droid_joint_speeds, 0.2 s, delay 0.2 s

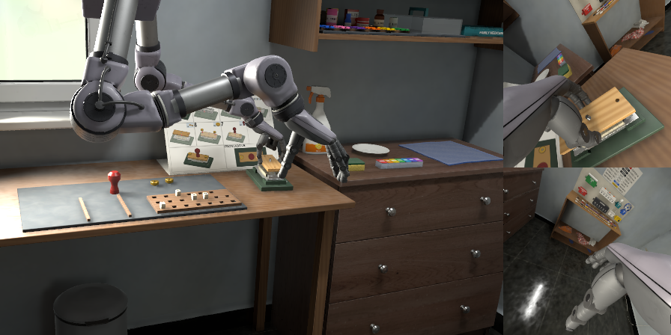R joints -19 28 129 16 -71 18, 385 -348 1072, 0 0 -100, 100 0 0, 96, tips 15 -12 123, 26 105 124, 5 106 125, -16 106 122, -40 102 103. L joints -3 17 81 15 -41 5, 452 404 879, 1 0 -100, -99 -10 -1, 53, tips 15 -12 125, 23 -80 125, 5 -80 125, -12 -42 56, -28 -39 51. Torso joints 668. Base. Camera 81 -1423 1413, 16 94 -29, 99 -15 6

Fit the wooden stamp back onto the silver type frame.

[0.00, 0.00, 0.00, 0.00, 0.00, 0.00, 0.00, 0.000, 0.000, 0.000, 0.000, 0.000, 0.000, 0.000, 0.000, 0.000, 0.000, 0.000, 0.000, 0.000, 0.000, 0.000, 0.03, -0.02, -0.10, 0.01, 0.07, -0.04, 0.60, 0.000, 0.000, 0.000, 0.000, 0.000, 0.000, 0.000, 0.000, 0.000, 0.000, 0.000, 0.000, 0.000, 0.000, 0.000, 0.000, 0.000, 0.000, 0.00]
